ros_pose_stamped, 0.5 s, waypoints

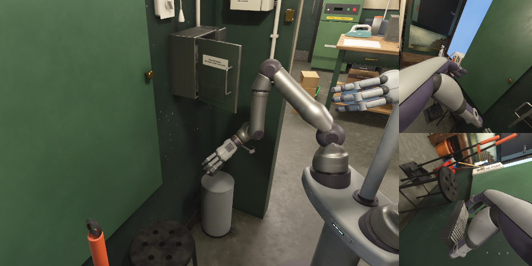R 477 -400 764, 53 -33 -78, 67 73 15, 103, tips 16 -9 136, 28 114 137, 6 106 138, -16 103 134. L 262 75 1315, 48 -76 -44, -86 -49 -9, 106, tips 17 12 136, 28 -115 137, 5 -116 138, -18 -116 134. Camera 760 614 1563, -18 -84 -51, -98 21 0
right_pose: {position: {x: 0.4767, y: -0.4003, z: 0.7641}, orientation: {x: 0.365, y: 0.869, z: -0.054, w: 0.330}}
right_gripper: {position: 0.1030}
right_thumb: {thumb_x: 0.0159, thumb_y: -0.0094, thumb_z: 0.1363}
right_index: {index_x: 0.0283, index_y: 0.1141, index_z: 0.1369}
right_middle: {middle_x: 0.0055, middle_y: 0.1060, middle_z: 0.1379}
right_ring: {ring_x: -0.0165, ring_y: 0.1034, ring_z: 0.1338}
left_pose: {position: {x: 0.2617, y: 0.0746, z: 1.3148}, orientation: {x: 0.722, y: -0.447, z: 0.475, w: 0.230}}
left_gripper: {position: 0.1056}
left_thumb: {thumb_x: 0.0165, thumb_y: 0.0121, thumb_z: 0.1358}
left_index: {index_x: 0.0284, index_y: -0.1149, index_z: 0.1373}
left_middle: {middle_x: 0.0055, middle_y: -0.1156, middle_z: 0.1378}
left_ring: {ring_x: -0.0176, ring_y: -0.1161, ring_z: 0.1338}

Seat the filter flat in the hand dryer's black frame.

right_pose: {position: {x: 0.3860, y: -0.4889, z: 0.9020}, orientation: {x: 0.299, y: 0.885, z: -0.014, w: 0.357}}
right_gripper: {position: 0.0877}
right_thumb: {thumb_x: 0.0168, thumb_y: -0.0011, thumb_z: 0.1382}
right_index: {index_x: 0.0276, index_y: 0.1052, index_z: 0.1383}
right_middle: {middle_x: 0.0055, middle_y: 0.1062, middle_z: 0.1375}
right_ring: {ring_x: -0.0168, ring_y: 0.1035, ring_z: 0.1338}
left_pose: {position: {x: 0.2618, y: 0.0747, z: 1.3148}, orientation: {x: 0.723, y: -0.446, z: 0.475, w: 0.230}}
